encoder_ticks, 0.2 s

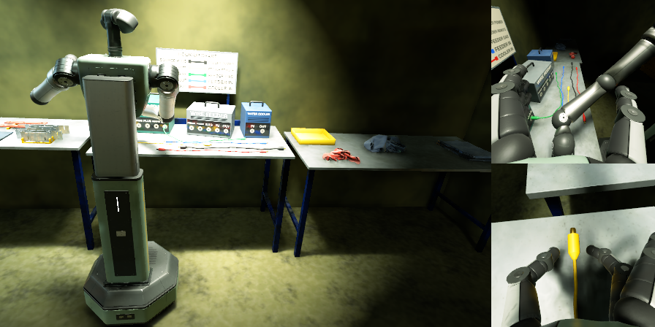R joints 38 -3 -47 60 -58 -26 108, 521 211 892, 2 69 -72, 100 -3 0, 39, tips 0 -30 145, 23 103 129, 0 28 147, -23 102 129. L joints 43 44 -19 111 -66 33 148, 489 64 1319, -5 -99 -15, -100 6 -6, 126, tips 0 76 145, 23 -74 147, 0 -74 147, -23 -74 147. Torso joints 866. Base. Camera -1596 -407 1669, 90 -14 -41, -12 -99 7
2480,2019,1513,2730,1388,1755,3274,39,0,-30,145,23,103,129,0,28,147,-23,102,129,2539,2548,1835,3315,1295,2426,3734,126,0,76,145,23,-74,147,0,-74,147,-23,-74,147,866,0,0,2048

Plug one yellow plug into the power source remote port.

2473,2011,1503,2687,1423,1775,3235,40,0,-30,145,23,102,129,0,28,147,-23,102,129,2539,2547,1834,3316,1296,2424,3735,126,0,76,145,23,-74,147,0,-74,147,-23,-74,147,866,0,0,2048
